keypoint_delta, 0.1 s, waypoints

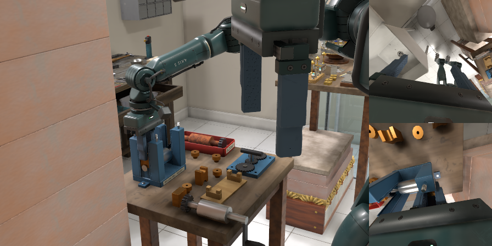R -121 474 1060, 0 100 0, -54 0 -84, 20. L 74 147 399, 0 100 0, -12 0 99, 110. Base. Camera 561, -2 35 94, 100 4 0

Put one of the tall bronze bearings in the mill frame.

R501502500508500515488500485 L500500500 B500500500
